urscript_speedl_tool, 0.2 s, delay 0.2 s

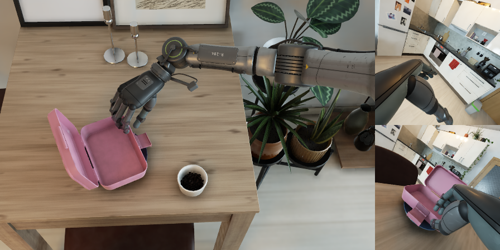R -129 1001 637, -29 91 -29, -69 -42 -60, 22, tips 18 36 148, 24 77 149, 5 75 149, -15 76 144, -33 80 130. L -40 718 -452, -80 47 38, 41 -2 91, 114, tips 18 13 147, 25 -124 148, 5 -124 149, -15 -125 145, -33 -123 122. Camera 1837, 3 84 54, 100 -3 0

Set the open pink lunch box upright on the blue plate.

speedl(in_tool([0.084, -0.002, -0.174, -0.15, -0.03, -0.01]), a=5) # right
rq_move(187) # right
set_thumb([0.000, -0.016, 0.002]) # right
set_index([-0.001, 0.010, 0.000]) # right
set_middle([0.000, 0.011, 0.001]) # right
set_ring([0.000, 0.015, -0.001]) # right
set_little([0.004, 0.012, 0.000]) # right
speedl(in_tool([0.000, 0.001, -0.002, 0.00, 0.00, 0.00]), a=5) # left
rq_move(0) # left
set_thumb([0.000, 0.000, 0.000]) # left
set_index([0.000, 0.000, 0.000]) # left
set_middle([0.000, 0.000, 0.000]) # left
set_ring([0.000, 0.000, 0.000]) # left
set_little([0.000, 0.000, 0.000]) # left
